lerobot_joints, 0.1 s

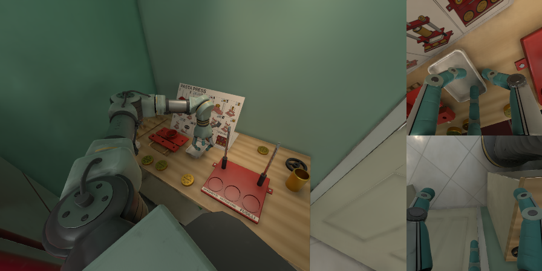R joints 81 59 -67 123 -135 134 126, 399 -288 148, 0 0 -100, 37 93 0, 142, tips 0 -82 147, 71 41 147, -71 41 147. L joints 91 67 -100 100 -121 97 -75, 461 418 46, 0 0 -100, 19 -98 0, 32, tips 0 24 147, 21 -12 147, -21 -12 147. Torso joints 265. Base. Head 44 39. Camera 87 59 551, 56 53 -64, 69 -72 0
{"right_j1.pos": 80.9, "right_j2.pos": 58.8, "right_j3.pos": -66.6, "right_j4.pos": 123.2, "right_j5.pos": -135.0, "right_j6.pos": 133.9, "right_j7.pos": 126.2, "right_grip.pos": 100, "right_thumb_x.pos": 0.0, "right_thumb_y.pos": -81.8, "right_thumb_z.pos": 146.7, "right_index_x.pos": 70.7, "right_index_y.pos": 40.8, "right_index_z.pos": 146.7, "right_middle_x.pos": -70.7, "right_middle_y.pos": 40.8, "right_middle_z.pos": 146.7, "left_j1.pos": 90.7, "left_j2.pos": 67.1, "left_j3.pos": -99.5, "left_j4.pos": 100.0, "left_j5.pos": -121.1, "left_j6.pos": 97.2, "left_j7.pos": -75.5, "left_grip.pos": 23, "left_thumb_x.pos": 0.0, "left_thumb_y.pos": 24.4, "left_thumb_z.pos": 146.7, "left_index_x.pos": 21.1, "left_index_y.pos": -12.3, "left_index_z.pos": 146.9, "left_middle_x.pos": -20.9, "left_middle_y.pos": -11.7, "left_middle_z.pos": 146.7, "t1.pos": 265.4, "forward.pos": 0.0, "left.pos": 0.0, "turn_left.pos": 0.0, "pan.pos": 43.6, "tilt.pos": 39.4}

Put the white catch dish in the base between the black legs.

{"right_j1.pos": 80.9, "right_j2.pos": 58.8, "right_j3.pos": -66.6, "right_j4.pos": 123.2, "right_j5.pos": -135.0, "right_j6.pos": 133.9, "right_j7.pos": 126.2, "right_grip.pos": 100, "right_thumb_x.pos": 0.0, "right_thumb_y.pos": -81.8, "right_thumb_z.pos": 146.7, "right_index_x.pos": 70.7, "right_index_y.pos": 40.8, "right_index_z.pos": 146.8, "right_middle_x.pos": -70.7, "right_middle_y.pos": 40.8, "right_middle_z.pos": 146.8, "left_j1.pos": 87.8, "left_j2.pos": 66.6, "left_j3.pos": -99.5, "left_j4.pos": 99.3, "left_j5.pos": -121.2, "left_j6.pos": 94.0, "left_j7.pos": -74.1, "left_grip.pos": 12, "left_thumb_x.pos": 0.0, "left_thumb_y.pos": 16.4, "left_thumb_z.pos": 143.7, "left_index_x.pos": 10.1, "left_index_y.pos": -6.3, "left_index_z.pos": 141.9, "left_middle_x.pos": -9.9, "left_middle_y.pos": -5.7, "left_middle_z.pos": 141.7, "t1.pos": 265.4, "forward.pos": 0.0, "left.pos": 0.0, "turn_left.pos": 0.0, "pan.pos": 43.5, "tilt.pos": 39.4}
